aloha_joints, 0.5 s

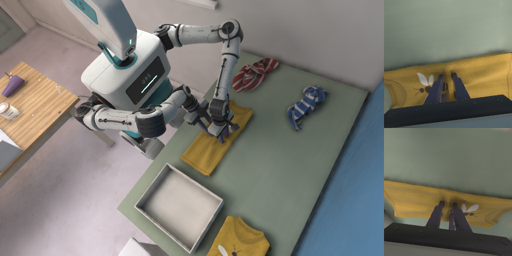R joints 105 -12 -119 111 -114 73 -49, 376 66 20, 50 -1 -86, 3 100 1, 31. L joints 100 19 -115 97 97 -68 -107, 440 63 17, 1 0 -100, -3 -100 0, 31. Torso joints 300. Base. Camera 770 -321 1004, -43 30 -85, 80 57 -20
[1.741, 0.335, -2.003, 1.695, 1.687, -1.183, -1.868, 0.24, 1.828, -0.202, -2.069, 1.930, -1.986, 1.278, -0.853, 0.24, 0.300, 0.000, 0.000, 0.000]

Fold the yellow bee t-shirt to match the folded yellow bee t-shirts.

[1.733, 0.336, -2.005, 1.688, 1.690, -1.180, -1.878, 0.19, 1.823, -0.202, -2.072, 1.921, -1.980, 1.272, -0.863, 0.19, 0.299, 0.000, 0.000, 0.000]
